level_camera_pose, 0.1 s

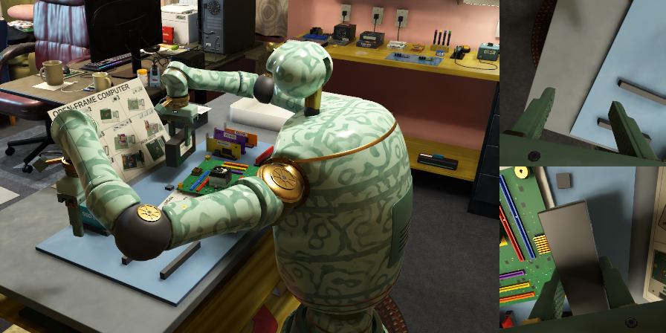R -209 644 1498, 1 100 1, -95 1 32, 38. L -333 592 933, 0 100 0, 32 0 95, 63. Base. Camera 1595, 1 44 90, 100 -2 0
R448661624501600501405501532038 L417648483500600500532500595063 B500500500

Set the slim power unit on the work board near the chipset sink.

R447671624501600501405500532028
